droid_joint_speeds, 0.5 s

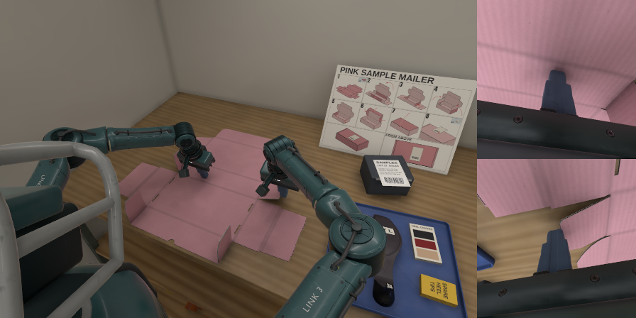R joints 99 21 -100 72 88 -77 52, 602 -108 47, 25 -1 -97, 1 100 -1, 0. L joints 103 31 -113 78 94 -66 46, 600 181 17, 26 -1 -97, 1 100 -1, 0. Torso joints 299. Base. Camera 22 -297 695, 66 38 -64, 45 -89 -6

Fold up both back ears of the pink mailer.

[0.10, -0.26, 0.04, -0.22, 0.09, -0.11, 0.03, 1.00, -0.01, 0.00, 0.00, -0.01, 0.00, 0.00, 0.00, 1.00, 0.003, 0.000, 0.000, 0.000]
